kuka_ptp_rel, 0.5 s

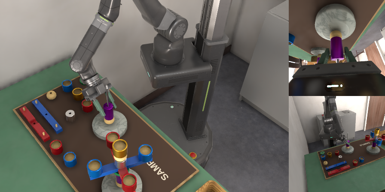R joints -26 46 91 50 59 53, 409 287 122, -33 57 -76, -87 -50 0, 49. Torso joints 489. Base. Camera 516 1183 1147, -19 -66 -73, -97 26 2

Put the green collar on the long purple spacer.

PTP_REL {A1 -0.13, A2 -3.62, A3 -0.06, A4 -1.57, A5 2.31, A6 3.28}
GRIP(51.7)
